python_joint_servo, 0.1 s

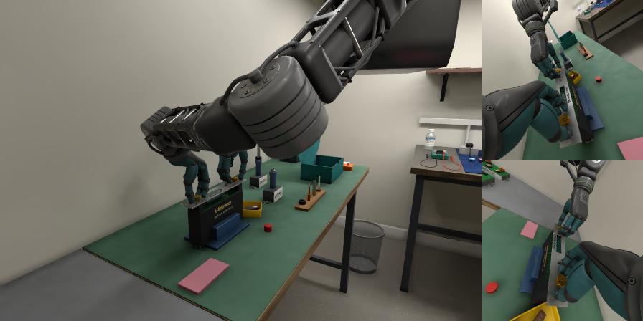R joints 31 39 -70 111 34 -50 14, 404 -26 152, 0 0 -100, 58 81 0, 33, tips 15 22 125, 24 71 125, 7 71 125, -10 40 65. L joints 31 42 -51 92 82 -66 -65, 454 152 152, 0 1 -100, 7 100 1, 33, tips 15 -23 124, 24 -71 125, 6 -71 125, -10 -41 66. Torso joints 624. Base. Camera 125 817 432, 28 -93 -24, -96 -29 -1
right.servo_j([0.547, 0.674, -1.214, 1.934, 0.593, -0.880, 0.246])
right.gripper.move(0.033)
right.move_thumb(0.015, 0.022, 0.125)
right.move_index(0.024, 0.071, 0.125)
right.move_middle(0.007, 0.071, 0.125)
right.move_ring(-0.010, 0.040, 0.065)
left.servo_j([0.533, 0.731, -0.897, 1.610, 1.438, -1.148, -1.135])
left.gripper.move(0.033)
left.move_thumb(0.015, -0.023, 0.124)
left.move_index(0.024, -0.071, 0.125)
left.move_middle(0.006, -0.071, 0.125)
left.move_ring(-0.010, -0.041, 0.066)
torso.move(0.624)
base.move(0.000, 0.000, 0.000)

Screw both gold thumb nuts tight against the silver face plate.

right.servo_j([0.716, 0.691, -1.331, 1.831, 1.049, -0.788, -0.296])
right.gripper.move(0.034)
right.move_thumb(0.015, 0.023, 0.124)
right.move_ring(-0.010, 0.040, 0.066)
left.servo_j([0.411, 0.805, -0.851, 1.772, 1.200, -0.919, -0.644])
left.move_thumb(0.016, -0.023, 0.124)
left.move_middle(0.006, -0.071, 0.126)
left.move_ring(-0.010, -0.040, 0.065)
